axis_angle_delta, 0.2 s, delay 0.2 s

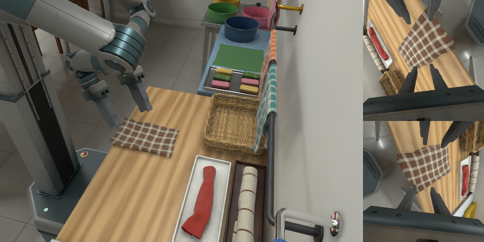R 346 -96 892, 52 -24 -82, 72 -39 57, 46. L 426 26 892, 49 -30 -82, -72 39 -57, 40. Base. Camera 766 -798 1616, -17 73 -67, 97 25 3

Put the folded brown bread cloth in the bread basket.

right position: -0.1 -1.5 -0.6; rotation: -0.08 -0.33 0.94 15.3; gripper: 5.2
left position: -4.1 -1.6 -0.7; rotation: -0.22 -0.29 0.93 14.1; gripper: 4.6
base: 0.0 0.0 0.0
